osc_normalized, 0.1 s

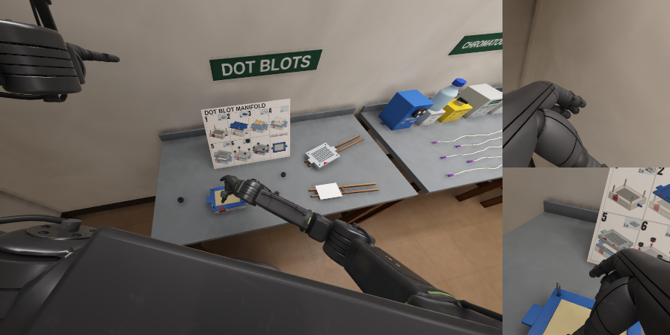R 398 205 108, -21 51 -83, 93 38 0, 61, tips 13 -11 103, 12 89 104, 5 36 62, -8 34 56, -18 34 49. L 423 433 579, 89 9 -45, 12 -99 4, 81, tips 13 10 103, 18 -89 104, 3 -89 105, -11 -90 102, -24 -88 86. Base. Camera 120 18 747, 54 12 -83, 22 -98 0

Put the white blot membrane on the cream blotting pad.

[-0.010, 0.002, 0.004, -0.002, -0.005, 0.000, -0.51, 0.000, 0.000, 0.000, 0.000, 0.000, 0.000, 0.000, 0.000, 0.000, 0.000, 0.000, 0.000, 0.000, 0.000, 0.000, -0.016, 0.003, 0.004, -0.003, -0.006, 0.000, -1.00, 0.000, 0.000, 0.000, 0.000, 0.000, 0.000, 0.000, 0.000, 0.000, 0.000, 0.000, 0.000, 0.000, 0.000, 0.000, 0.065, -0.031, -0.043]
